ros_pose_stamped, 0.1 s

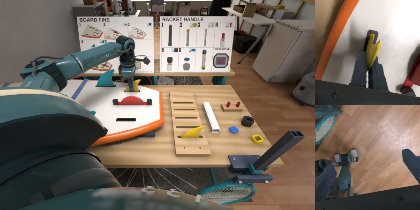R 424 -416 327, 0 0 -100, 0 -100 0, 110. L 456 516 96, 0 1 -100, -77 -63 0, 5. Base. Head 39 43. Camera 93 52 507, 57 46 -68, 63 -78 0
right_pose: {position: {x: 0.4241, y: -0.4162, z: 0.3268}, orientation: {x: -1.000, y: 0.000, z: 0.000, w: 0.000}}
right_gripper: {position: 0.1100}
left_pose: {position: {x: 0.4559, y: 0.5162, z: 0.0959}, orientation: {x: -0.903, y: 0.429, z: 0.004, w: 0.004}}
left_gripper: {position: 0.0054}
base: {forward: 0.0000, left: 0.0000, turn_left: 0.000}
head: {pan: 0.682, tilt: 0.751}

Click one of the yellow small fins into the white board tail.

right_pose: {position: {x: 0.4243, y: -0.4162, z: 0.3271}, orientation: {x: -1.000, y: 0.000, z: 0.000, w: 0.000}}
left_pose: {position: {x: 0.4558, y: 0.5162, z: 0.0884}, orientation: {x: -0.903, y: 0.429, z: 0.005, w: 0.004}}
left_gripper: {position: 0.0003}
base: {forward: -0.0001, left: -0.0001, turn_left: 0.000}
